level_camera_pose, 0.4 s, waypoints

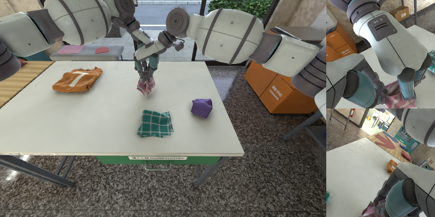R -83 338 501, -13 99 0, -99 -13 0, 0, tips 19 47 153, 29 63 155, 3 61 155. L -78 336 580, -12 98 -14, -99 -12 3, 0, tips 21 -49 154, 30 -64 155, 6 -62 153. Base. Head 0 48. Camera 1273, 0 74 67, 100 0 0
R479584375487599500401487500000t500500500i500500500m500500500 L480584395488598486401488503000t500500500i500500500m500500500 B500500500 E500500

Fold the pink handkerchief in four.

R485590375479598500402479500000t507534485i500477489m503489494 L487590395479597487402479504000t505464483i498525488m500507496
